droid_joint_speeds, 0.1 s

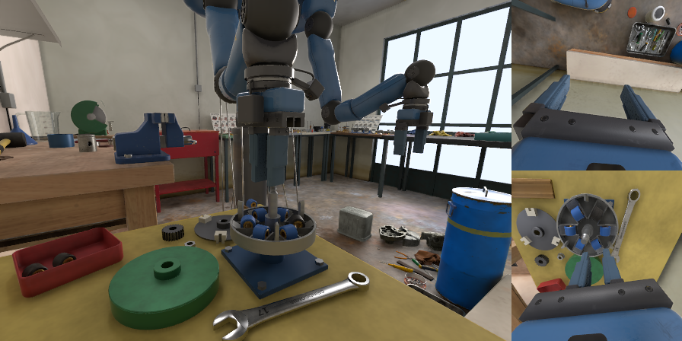R joints 14 32 73 0 -105 62, 605 -347 167, 0 0 -100, 97 24 0, 24. L joints 3 12 104 0 -115 -3, 493 237 163, 0 0 -100, 0 100 0, 94. Torso joints 834. Base. Camera 906 -532 248, -86 47 -20, 48 88 1

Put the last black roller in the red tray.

[-0.18, -0.05, 0.12, -0.01, -0.11, 0.87, 0.74, 0.00, 0.00, -0.01, 0.00, 0.00, 0.00, 0.00, 0.000, 0.000, 0.000, 0.00]
